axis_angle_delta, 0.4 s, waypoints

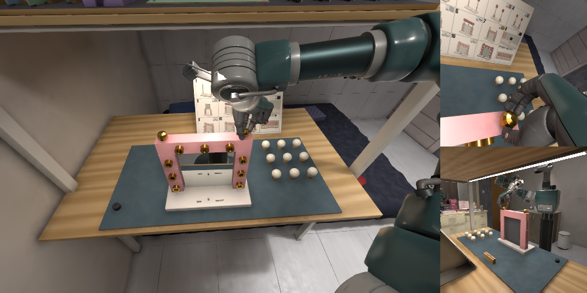R 461 -196 288, 0 0 -100, 65 -76 0, 21, tips 12 28 124, 26 63 125, 7 65 124, -10 43 56, -22 41 51. Base. Head -17 45. Camera 131 -27 592, 68 -21 -71, -29 -96 0

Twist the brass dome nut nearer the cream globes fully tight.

position: 0.0 0.0 3.5; rotation: -0.14 0.04 -0.99 0.3; gripper: 3.6; thumb: 0.1 -0.9 0.0; index: -0.1 1.0 0.1; middle: 0.0 1.0 0.1; ring: 0.0 -0.1 0.2; little: 0.1 -0.2 0.3
base: 0.0 0.0 0.0
